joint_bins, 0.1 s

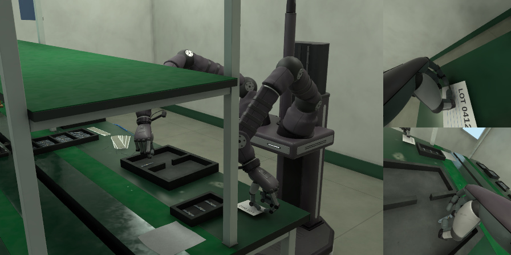R joints 24 49 35 85 -20 33 -37, 685 -148 42, -10 12 -99, 67 74 2, 9, tips 16 23 121, 16 61 123, 7 35 80, -9 33 70, -22 32 63. L joints 8 48 -6 88 -62 63 134, 630 453 8, -2 -1 -100, 25 -97 0, 3, tips 17 -28 122, 17 -55 123, 7 -36 71, -9 -34 62, -22 -34 55. Torso joints 439. Camera 1544 1262 671, -58 -76 -29, -79 61 -2

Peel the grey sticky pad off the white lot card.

128 128 128 127 128 129 127 20 128 128 128 128 128 128 128 128 128 128 128 128 128 128 128 128 128 128 128 128 128 128 1 128 128 128 128 128 128 128 128 128 128 128 128 128 128 128 128
